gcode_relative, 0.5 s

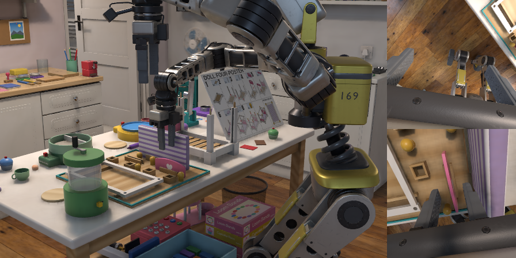R 456 -114 102, 0 -1 -100, -53 -85 1, 35. L 427 283 400, 0 0 -100, 0 -100 0, 110. Base. Camera 199 1369 580, 11 -96 -27, -99 -11 0

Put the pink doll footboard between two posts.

T1 G91 G1 X-0.5 Y3.2 Z-22.1 A-0.3 B0.1 C-1.0 S35.1
